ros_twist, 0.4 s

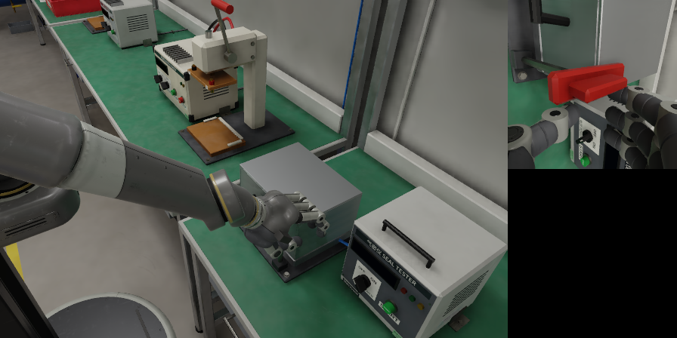R 552 -343 177, 72 -1 -70, 70 -1 72, 30, tips 0 -27 175, 30 25 178, 0 26 178, -30 26 178. Camera 153 -762 810, 42 65 -63, 84 -54 1

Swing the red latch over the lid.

twist: {linear: {x: 0.003, y: 0.006, z: 0.001}, angular: {x: 0.01, y: -0.01, z: 0.01}}
gripper: {position: 0.032}
thumb: {thumb_x: 0.000, thumb_y: -0.011, thumb_z: 0.000}
index: {index_x: 0.000, index_y: 0.014, index_z: -0.001}
middle: {middle_x: 0.000, middle_y: 0.008, middle_z: 0.000}
ring: {ring_x: 0.000, ring_y: 0.010, ring_z: 0.000}
